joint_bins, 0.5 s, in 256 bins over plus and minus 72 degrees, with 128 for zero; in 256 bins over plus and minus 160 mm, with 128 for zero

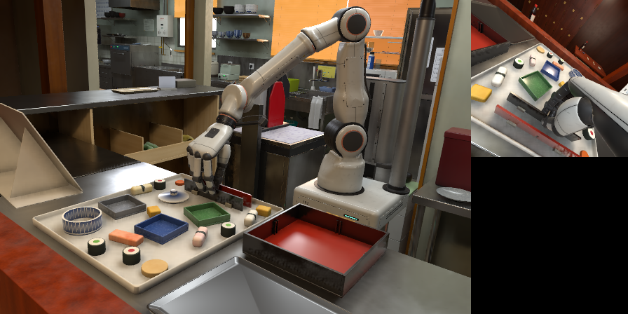R joints 43 -1 132 43 37 -95, 462 -229 976, 0 1 -100, 100 1 0, 0, tips 21 56 177, 34 77 178, 9 77 178, -14 57 91, -30 56 82. Torso joints 531. Base. Camera 1295 524 1407, -75 -60 -28, -64 77 5

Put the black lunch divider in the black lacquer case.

127 120 125 114 135 142 0 128 132 126 128 125 127 128 126 127 128 129 123 128 130 124 128 128 128 128
